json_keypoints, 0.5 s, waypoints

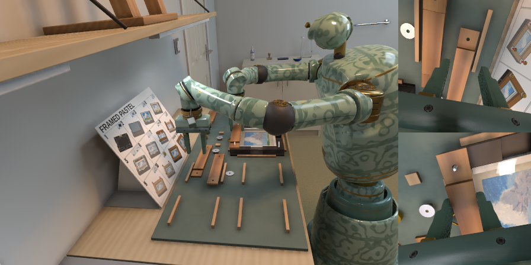R 518 35 55, 0 1 -100, -100 -1 0, 35. L 635 306 91, -1 0 -100, 100 -2 -1, 44. Base. Camera 414 1149 531, 22 -89 -40, -98 -19 -10
{"right": {"points": [518.3, 34.6, 175.5, 545.6, 35.6, 55.4, 490.4, 35.3, 55.5]}, "left": {"points": [635.6, 305.4, 211.2, 666.4, 305.0, 90.9, 602.6, 306.6, 91.5]}, "base": [0.0, 0.0, 0.000]}

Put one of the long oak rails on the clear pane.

{"right": {"points": [518.5, 35.1, 172.7, 551.3, 35.9, 52.8, 486.1, 35.5, 52.7]}, "left": {"points": [635.8, 305.4, 211.1, 666.9, 305.0, 90.8, 602.5, 306.6, 91.4]}, "base": [0.0, 0.2, 0.000]}
